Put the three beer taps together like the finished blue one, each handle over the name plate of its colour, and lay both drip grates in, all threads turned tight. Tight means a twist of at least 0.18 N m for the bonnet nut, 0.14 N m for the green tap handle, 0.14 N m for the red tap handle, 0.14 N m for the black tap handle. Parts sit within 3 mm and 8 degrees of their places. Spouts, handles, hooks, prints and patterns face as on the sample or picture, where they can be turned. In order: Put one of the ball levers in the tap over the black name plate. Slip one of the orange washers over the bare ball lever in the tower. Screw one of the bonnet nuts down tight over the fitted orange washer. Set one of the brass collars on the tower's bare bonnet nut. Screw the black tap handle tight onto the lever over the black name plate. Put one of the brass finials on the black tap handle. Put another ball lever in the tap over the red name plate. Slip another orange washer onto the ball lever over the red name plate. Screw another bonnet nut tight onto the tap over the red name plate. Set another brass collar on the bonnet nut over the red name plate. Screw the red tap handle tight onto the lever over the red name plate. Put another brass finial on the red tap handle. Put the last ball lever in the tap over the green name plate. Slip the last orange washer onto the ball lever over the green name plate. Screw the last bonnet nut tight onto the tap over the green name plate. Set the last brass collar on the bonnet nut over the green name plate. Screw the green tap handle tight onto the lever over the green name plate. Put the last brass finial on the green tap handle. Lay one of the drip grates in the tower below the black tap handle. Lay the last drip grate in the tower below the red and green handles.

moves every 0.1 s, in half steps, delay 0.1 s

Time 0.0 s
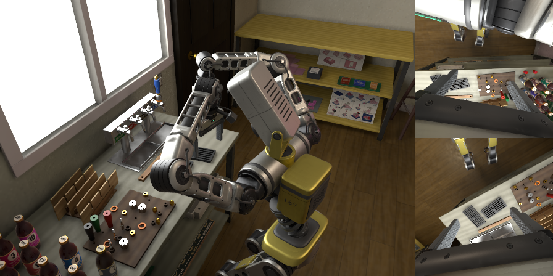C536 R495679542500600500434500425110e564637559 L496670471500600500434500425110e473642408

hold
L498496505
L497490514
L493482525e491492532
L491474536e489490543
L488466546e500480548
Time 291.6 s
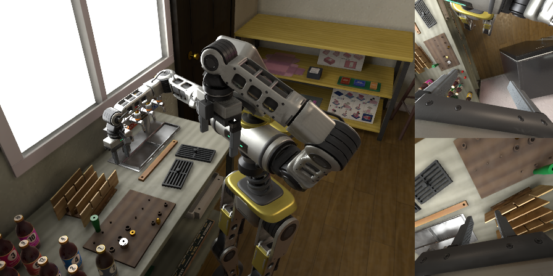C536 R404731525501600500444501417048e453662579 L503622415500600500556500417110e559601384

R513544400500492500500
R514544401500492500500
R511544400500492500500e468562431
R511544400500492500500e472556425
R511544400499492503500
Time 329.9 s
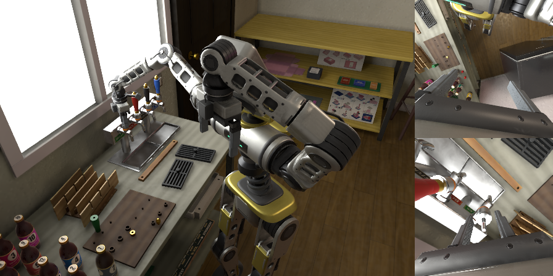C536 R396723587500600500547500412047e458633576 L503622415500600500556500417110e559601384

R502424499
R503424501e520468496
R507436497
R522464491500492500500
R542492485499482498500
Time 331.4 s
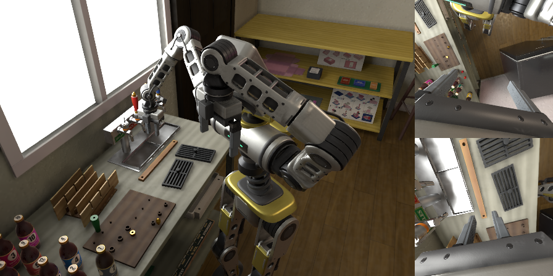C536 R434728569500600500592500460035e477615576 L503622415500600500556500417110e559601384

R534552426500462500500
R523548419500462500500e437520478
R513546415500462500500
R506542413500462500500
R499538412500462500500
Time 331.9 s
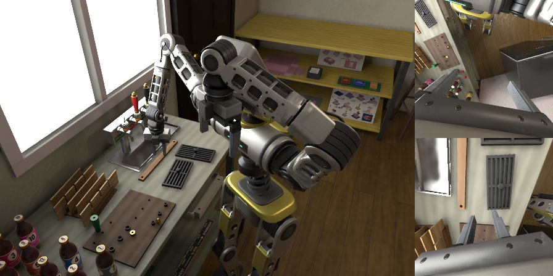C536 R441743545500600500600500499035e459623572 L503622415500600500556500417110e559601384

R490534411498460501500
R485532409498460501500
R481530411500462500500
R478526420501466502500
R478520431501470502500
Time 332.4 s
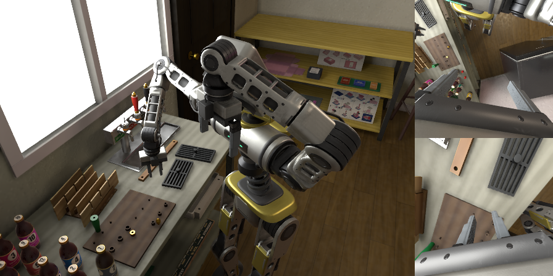C536 R438751523501600500595499531035e453647578 L503622415500600500556500417110e559601384

R478520431500472500500e521674494
R475522422500468500500
R472522410500462500500
R473524407500460500500
R471524408498460501500
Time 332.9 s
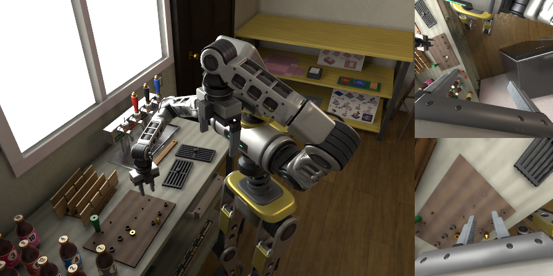C536 R431756502501600500580499559035e455691572 L503622415500600500556500417110e559601384

R471522408498462501500
R470524411501462502500
R470526411501462502500
R472528416498464501500
R478530429498468501500
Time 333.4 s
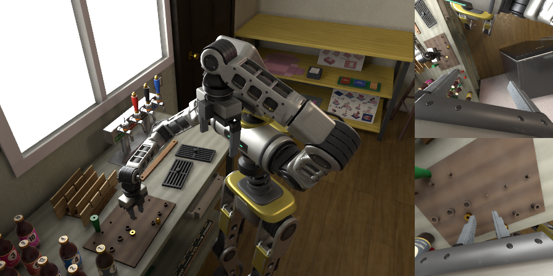C536 R423763477500600501554499584035e448707547 L503622415500600500556500417110e559601384

R483532448498476501500
R490530470500486500500
R495524487500494500500
R498512496
hold
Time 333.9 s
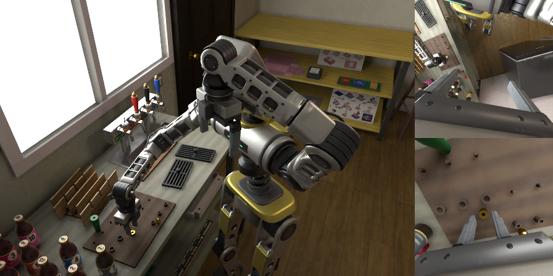C536 R419771467501600500539499592035e446710534 L503622415500600500556500417110e559601384

R500500500
hold
R500504500
R500512500499502503500
R500520500
R500522500
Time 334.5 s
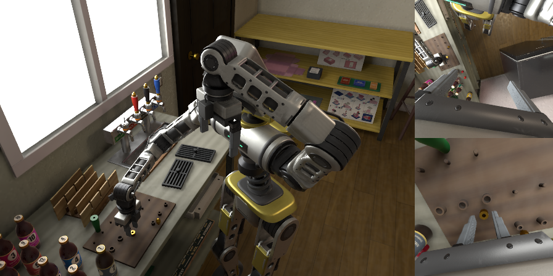C536 R419773467499600500540501592035e447711534 L503622415500600500556500417110e559601384

R500520500
R500514500
R500508500
hold
hold
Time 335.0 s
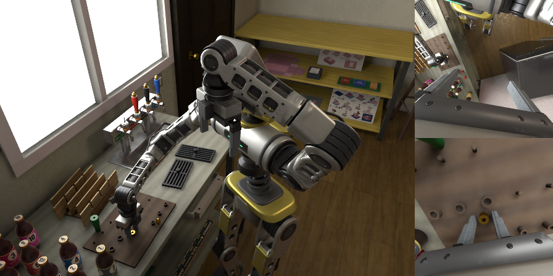C536 R419777467499600500540501592035e448712533 L503622415500600500556500417110e559601384

R500500500500500500465
hold
hold
hold
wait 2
R498484505
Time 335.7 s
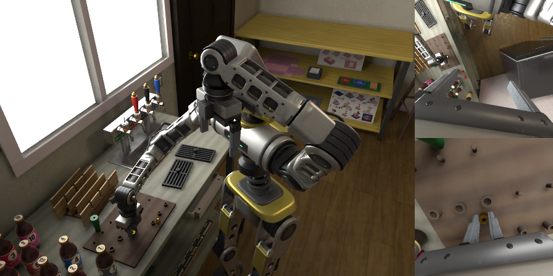C536 R419777467499600500540501592019e448712533 L503622415500600500556500417110e559601384

R496466512
R493450531
R491442551
R487440574
R484444588
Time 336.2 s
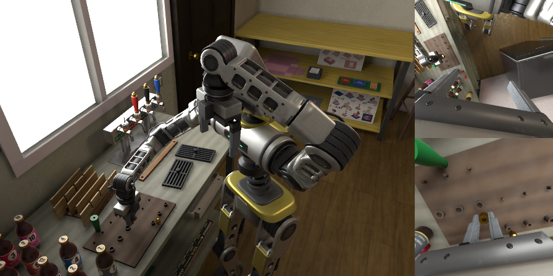C536 R418765476499600499540501592019e446708540 L503622415500600500556500417110e559601384

R482446594
R482448594
R483450596
R483450596
R483448596
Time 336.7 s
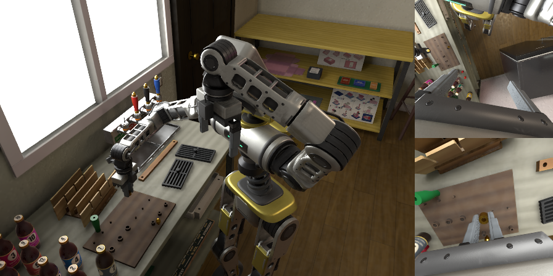C536 R413750502499600499540501591019e448693563 L503622415500600500556500417110e559601384

R483448596
R481450596
R480450594
R480448594
R483446596
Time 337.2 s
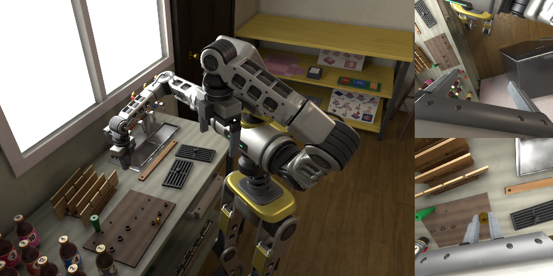C536 R408736528499600499540501592019e453665579 L503622415500600500556500417110e559601384

R483446596502500499500
R481448596
R481448596
R481448596
R483448596
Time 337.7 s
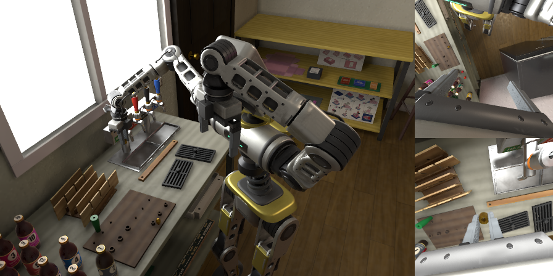C536 R402722554499600500540500592019e461637581 L503622415500600500556500417110e559601384

R483450596
R482452594
R483456591
R487468579
R487482564500498500500
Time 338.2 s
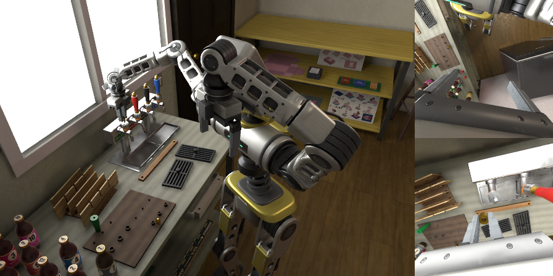C536 R398709579499600500540501592019e467632582 L503622415500600500556500417110e559601384

R491500542
R496512523
R497512510
R499504503
hold
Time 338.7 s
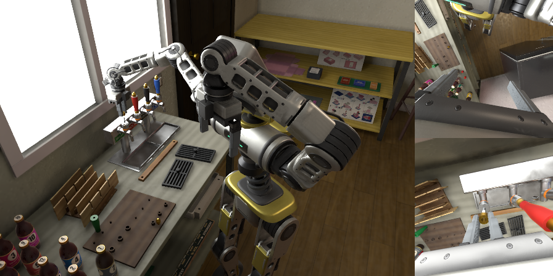C536 R396709587500600499539501592019e466635583 L503622415500600500556500417110e559601384

hold
R500502500
R502506499
R502510499
R502512499
R500512500
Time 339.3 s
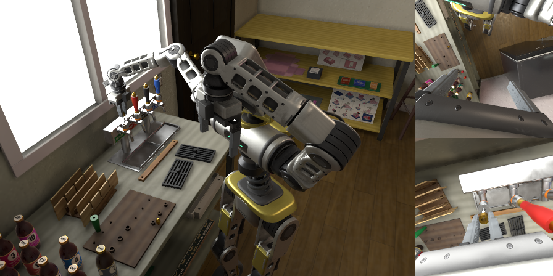C536 R396711587500600500540500592019e466635583 L503622415500600500556500417110e559601384

R500510500
R500510500
R500510500
R500512500
R500512500
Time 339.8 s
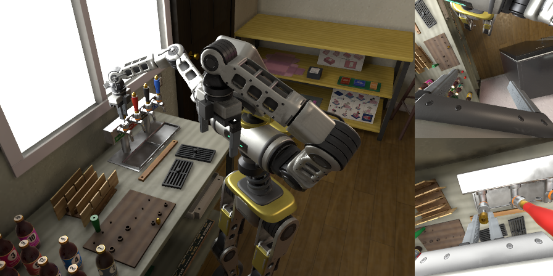C536 R396714587500600500539501592019e465636583 L503622415500600500556500417110e559601384

R500512500
R500510500
R500508500500496500500
R498504501500490500500
R498502501500480500500
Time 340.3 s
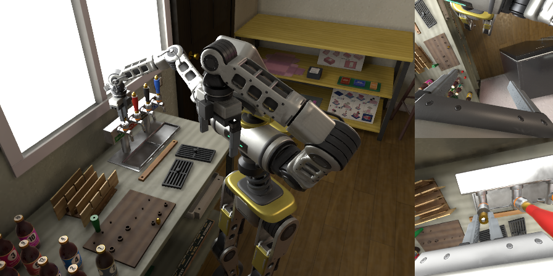C536 R396717588500600500537500593019e465637583 L503622415500600500556500417110e559601384

R499502498500470500500
R501504497500464500500
R502504499500462500500
R501500502500462500500
R499500503500462500500
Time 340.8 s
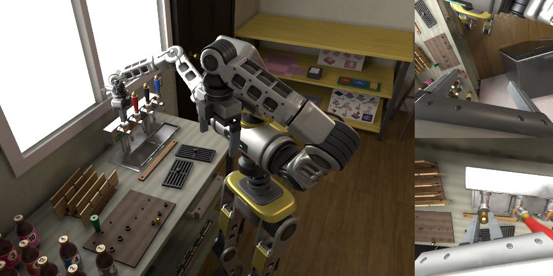C536 R396717587500600499508501600019e465638583 L503622415500600500556500417110e559601384

R498502501500462500500
R499502498500464500500
R499500498500464500500e504510505
R502500499500462500500
R501502502501470502500
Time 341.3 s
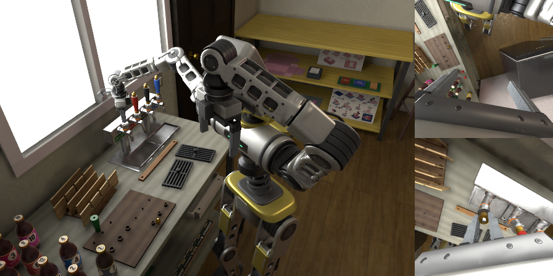C536 R396717587500600499472501596019e465640584 L503622415500600500556500417110e559601384

R501506502
R500510500500498500500
R500512500
R500510500
R500506500
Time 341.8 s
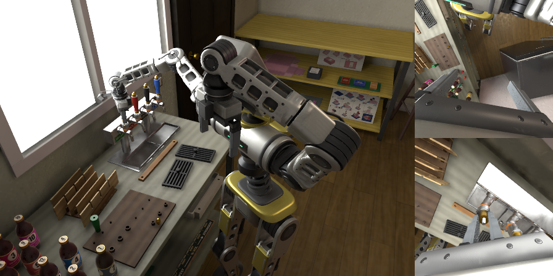C536 R396720588500600499463500593019e465641584 L503622415500600500556500417110e559601384

R500504500500500500516
hold
hold
hold
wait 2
R499484498
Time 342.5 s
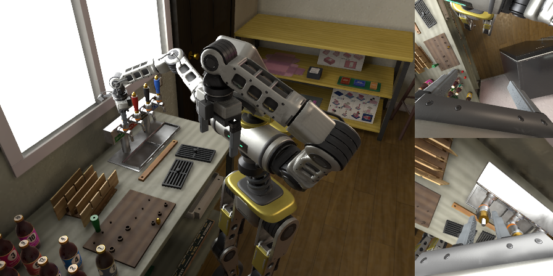C536 R396720588500600500463500593035e465642584 L503622415500600500556500417110e559601384

R499466498
R500452496
R499448487500498500500
R497462467500488500500
R494482444500480500500
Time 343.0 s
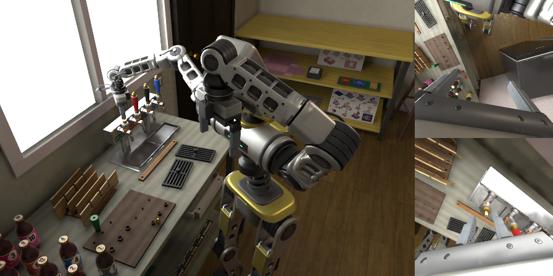C536 R396709584500600500460500592035e467638584 L503622415500600500556500417110e559601384

R489504420500472500500
R488520406500468500500
R487530399500466500500
R487532399500466500509
R489532399500464500500
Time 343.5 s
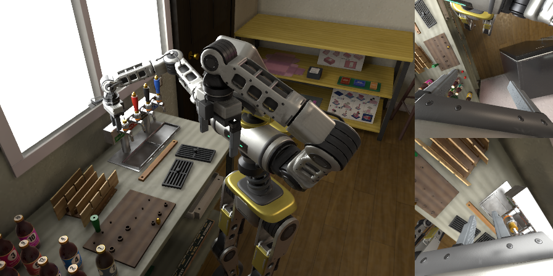C536 R393713562500600500437500578035e462642583 L503622415500600500556500417110e559601384

R489532399500464500500
R487532399500466500500
R487532399500466500500e455618458
R485532400500464500500
R486532398500464500500
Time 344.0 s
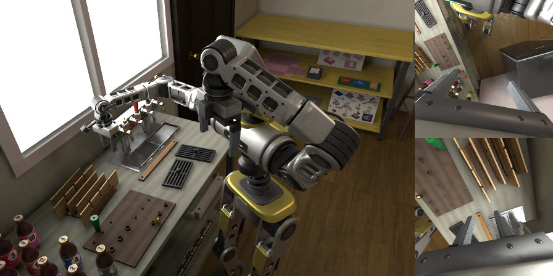C536 R390722534500600500415500553044e451668576 L503622415500600500556500417110e559601384

R488532397500466500500
R489532399500466500500
R487532399498464501500
R487532399498464501500
R487532399501466502500
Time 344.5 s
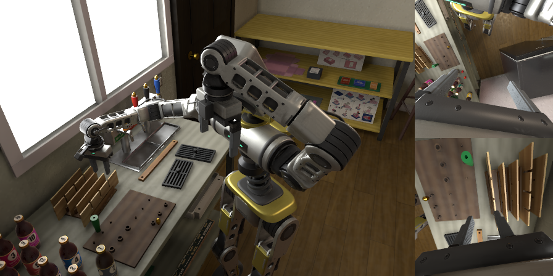C536 R386732503500600500402500518044e438687552 L503622415500600500556500417110e559601384

R489532399501466502500
R487532399500466500500
R487536404498466501500
R491540419498468501500
R494546438500474500500
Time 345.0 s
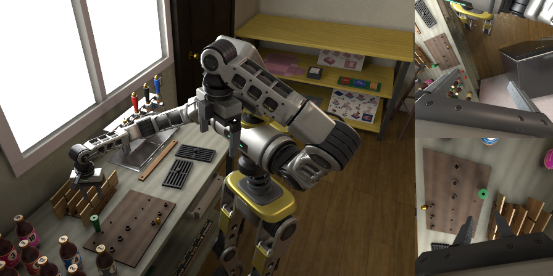C536 R383740479500600500401500489044e433691533 L503622415500600500556500417110e559601384

R496552463501486502500
R497554486
R499546498498500501500
R500530500
R500516500
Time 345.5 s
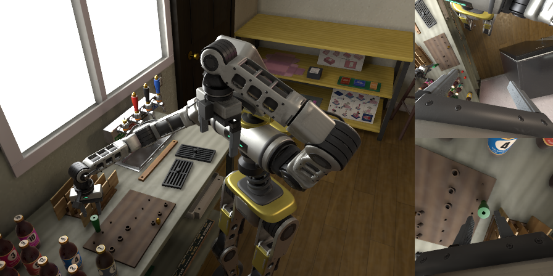C536 R383754472500600500402500480044e434695523 L503622415500600500556500417110e559601384

hold
hold
hold
R500508500
R502516499
R502528499
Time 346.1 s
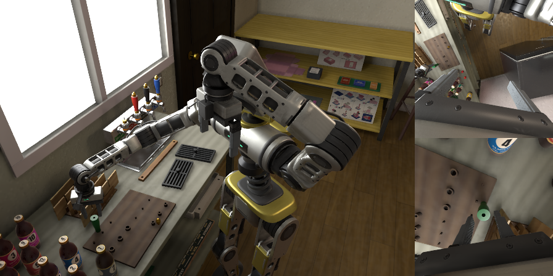C536 R383756472500600499402500480044e434695523 L503622415500600500556500417110e559601384

R500536500
R501532502
R501522502
R500512500
R499506498
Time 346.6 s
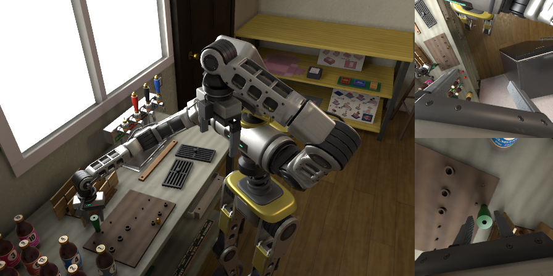C536 R383763472500600500402500480044e435697521 L503622415500600500556500417110e559601384

hold
R498500501
R498500501500500500460
R500500500500500500460
R502500499500500500460
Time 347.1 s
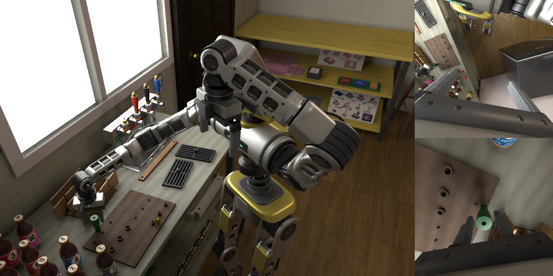C536 R383763472500600500402500480031e435697520 L503622415500600500556500417110e559601384

R500500500500500500490
R500500500500500500490
R500500500500500500490
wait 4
R500486504
R501468513
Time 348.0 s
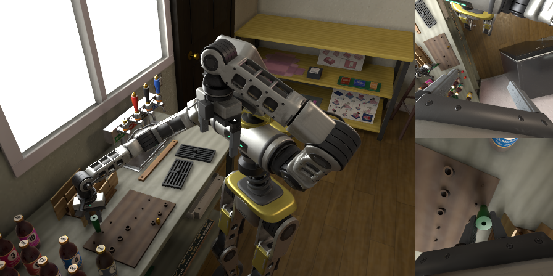C536 R383763472500600500402500480029e436697521 L503622415500600500556500417110e559601384

R503452529500496500500
R506444547500492500500e500490558
R508440568500490500500e504488574
R511442584502490499500
R513444590501490497500
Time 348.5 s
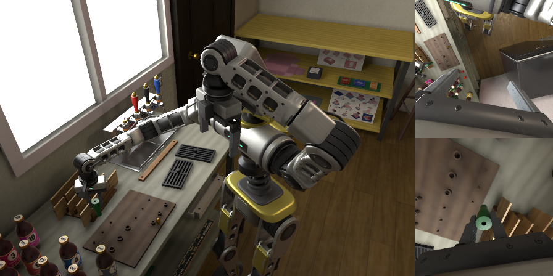C536 R384749485499600500403499474029e435694534 L503622415500600500556500417110e559601384

R513448590499490498500
R512448592499490498500
R512448592502490499500
R511448591502490499500
R511448591500490500500
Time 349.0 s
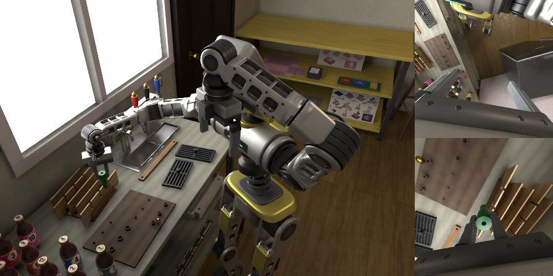C536 R387734510500600500406500465029e440685557 L503622415500600500556500417110e559601384

R512448592500490500500
R512448592499490498500
R511448591499490498500
R511448591502490499500
R512448592502490499500
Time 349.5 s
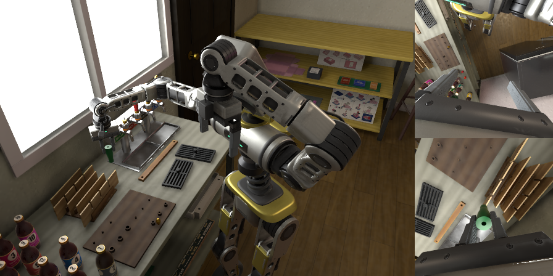C536 R390720535500600500410500456029e449669575 L503622415500600500556500417110e559601384

R512448592500490500500
R512448592500490500500
R510448593502490499500
R509448591502490499500
R511448591500490500500
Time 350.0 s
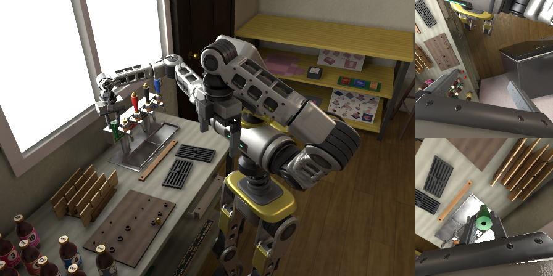C536 R393706561500600500415500447029e461648583 L503622415500600500556500417110e559601384

R513452590500490500500
R511456586502490499500
R509468574502492499500
R507482560500494500500
R506500541
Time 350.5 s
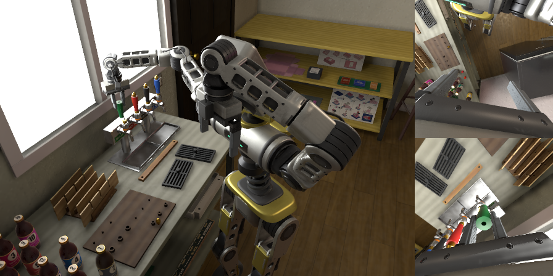C536 R396695583500600500420500440029e468639585 L503622415500600500556500417110e559601384

R503512523
R501510508502500499500
hold
R500500500
hold
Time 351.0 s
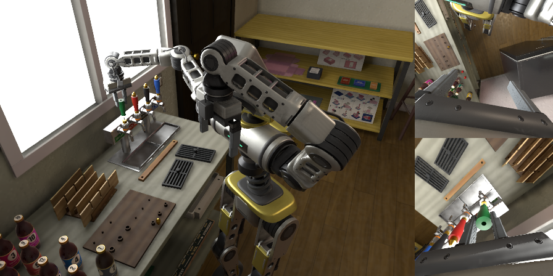C536 R397696587500600501420500440029e469639586 L503622415500600500556500417110e559601384

R500502500
R497506499
R497508499500498500500
R498510501500484500500
R500512500500470500500
R500512500500464500500
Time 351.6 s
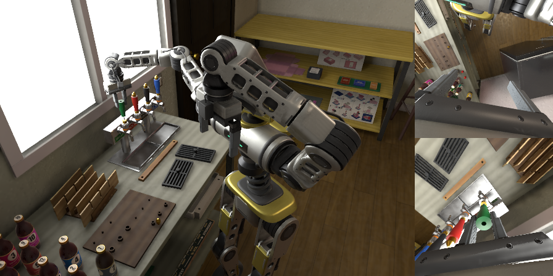C536 R396698587500600500423500436029e468640586 L503622415500600500556500417110e559601384

R500510500500462500500
R500510500500460500500
R500512500500462500500
R500512500500462500500
R500510500500462500500
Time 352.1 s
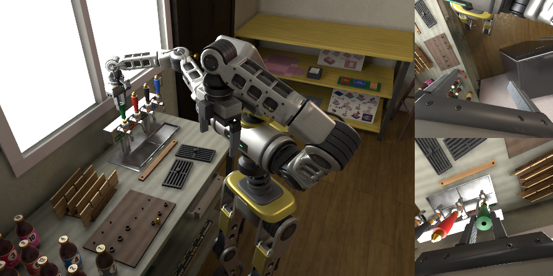C536 R396701587500600500451500413029e468641586 L503622415500600500556500417110e559601384

R500510500500462500500
R500508500500464500500
R500506500500476500500
hold
hold
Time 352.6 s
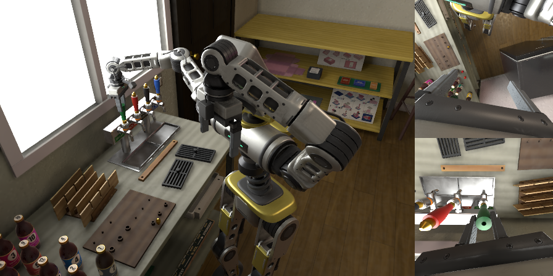C536 R396702587500600500480500402029e468642586 L503622415500600500556500417110e559601384

hold
R500506500500542500500
R500506500500588500500e500500500
R500506500500608500500
R500506500500612500500
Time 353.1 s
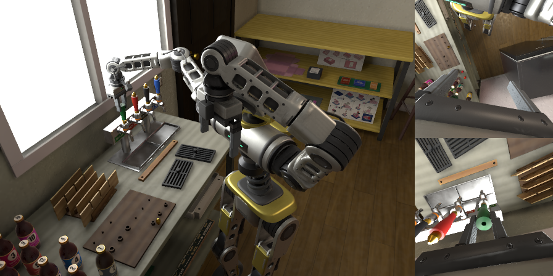C536 R396702587500600500435500424029e468641586 L503622415500600500556500417110e559601384

R500506500500612500500
R500506500498612501500
R500506500498612501500
R500506500500612500500
R500506500500612500500
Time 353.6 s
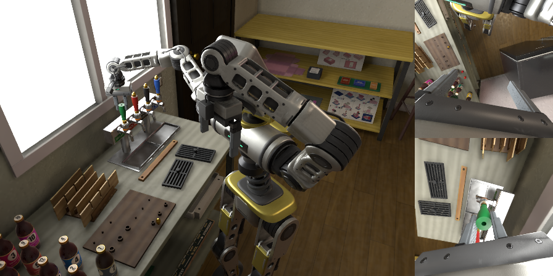C536 R396702587499600501400499507029e468639585 L503622415500600500556500417110e559601384

R500506500500612500500e497496497
R500506500500612500500
R500506500500612500500
R500506500500612500500
R500508500500612500500
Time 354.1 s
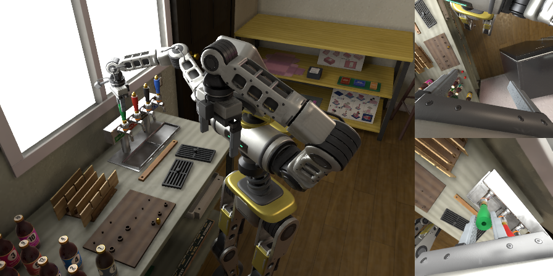C536 R396702587500600501455499589029e468636584 L503622415500600500556500417110e559601384

R500508500500612500500
R500508500500612500500
R500508500500612500500
R500508500500612500500
R500508500500612500500
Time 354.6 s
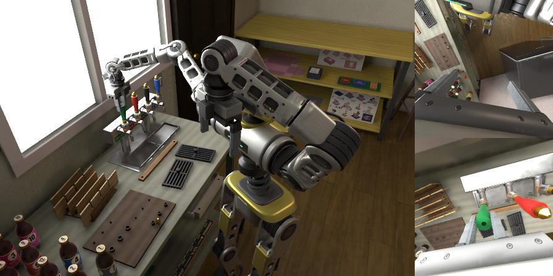C536 R396702587500600501553499585029e467632582 L503622415500600500556500417110e559601384

R500508500500612500500
R500508500500612500500e494490491
R500508500500612500500
R500508500500612500500
R500508500499612498500
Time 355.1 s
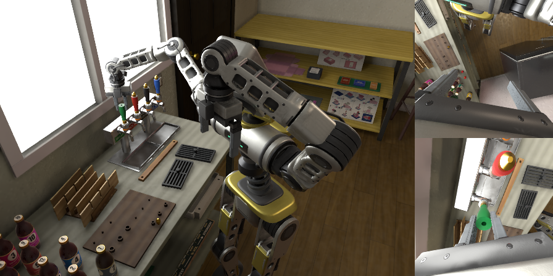C536 R396702587500600501600500498029e466628579 L503622415500600500556500417110e559601384

R500508500499612498500
R500508500500612500500
R500508500500612500500
R501508502500606500500
R500508500499576498500
